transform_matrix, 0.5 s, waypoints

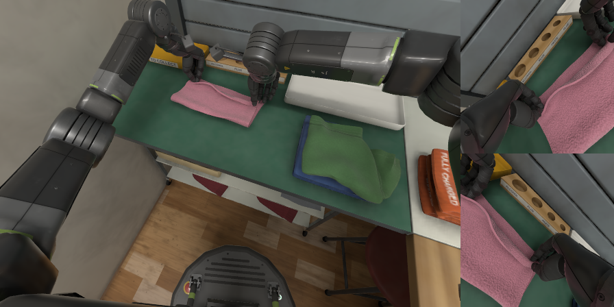R 596 -23 825, -13 2 -99, 98 -17 -13, 0, tips 14 40 123, 22 55 126, 5 56 125, -13 57 122, -29 57 110. L 677 176 825, -11 8 -99, -82 56 13, 0, tips 14 -45 121, 21 -53 125, 4 -53 124, -13 -56 122, -29 -57 110. Base. Head 5 50. Camera 144 7 1257, 51 5 -86, 8 -100 -1
right matrix: 0.175 0.976 -0.127 0.596 0.985 -0.174 0.018 -0.023 -0.004 -0.128 -0.992 0.825; gripper: 0.000; thumb: 0.014 0.040 0.123; index: 0.022 0.055 0.126; middle: 0.005 0.056 0.125; ring: -0.013 0.057 0.122; little: -0.029 0.057 0.110
left matrix: -0.565 -0.818 -0.109 0.677 -0.825 0.560 0.078 0.176 -0.003 0.134 -0.991 0.825; gripper: 0.000; thumb: 0.014 -0.045 0.121; index: 0.021 -0.053 0.125; middle: 0.004 -0.053 0.124; ring: -0.013 -0.056 0.122; little: -0.029 -0.057 0.110
base: 0.000 0.000 0.000
head: 0.086 0.874

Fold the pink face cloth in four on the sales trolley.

right matrix: 0.139 0.990 -0.035 0.606 0.990 -0.139 0.003 -0.026 -0.002 -0.035 -0.999 0.825; gripper: 0.032; thumb: 0.015 0.023 0.124; index: 0.021 0.069 0.125; middle: 0.004 0.068 0.125; ring: -0.012 0.069 0.122; little: -0.028 0.071 0.109
left matrix: -0.594 -0.804 -0.027 0.685 -0.805 0.594 0.021 0.171 0.000 0.034 -0.999 0.825; gripper: 0.029; thumb: 0.015 -0.024 0.125; index: 0.021 -0.069 0.125; middle: 0.004 -0.068 0.125; ring: -0.012 -0.069 0.122; little: -0.028 -0.071 0.109
head: 0.087 0.873
